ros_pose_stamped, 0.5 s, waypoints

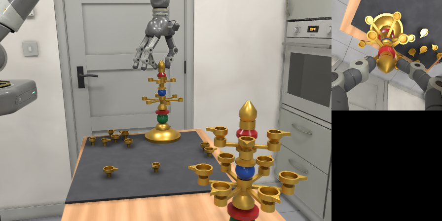R 654 144 316, 0 0 -100, -84 -55 0, 34, tips 0 -30 176, 30 99 174, 0 27 178, -30 99 174. Base. Camera 616 -1077 438, 4 97 -25, 100 -5 -2
pose: {position: {x: 0.6538, y: 0.1436, z: 0.3160}, orientation: {x: -0.880, y: 0.475, z: 0.001, w: 0.001}}
gripper: {position: 0.0337}
thumb: {thumb_x: 0.0000, thumb_y: -0.0300, thumb_z: 0.1760}
index: {index_x: 0.0303, index_y: 0.0990, index_z: 0.1736}
middle: {middle_x: 0.0000, middle_y: 0.0270, middle_z: 0.1778}
ring: {ring_x: -0.0303, ring_y: 0.0990, ring_z: 0.1736}
base: {forward: 0.0000, left: 0.0000, turn_left: 0.000}

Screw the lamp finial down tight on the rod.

pose: {position: {x: 0.6542, y: 0.1435, z: 0.3159}, orientation: {x: -0.999, y: -0.033, z: 0.001, w: -0.001}}
gripper: {position: 0.0350}
thumb: {thumb_x: 0.0000, thumb_y: -0.0304, thumb_z: 0.1760}
index: {index_x: 0.0303, index_y: 0.1244, index_z: 0.1573}
middle: {middle_x: 0.0000, middle_y: 0.0283, middle_z: 0.1778}
ring: {ring_x: -0.0303, ring_y: 0.1246, ring_z: 0.1576}
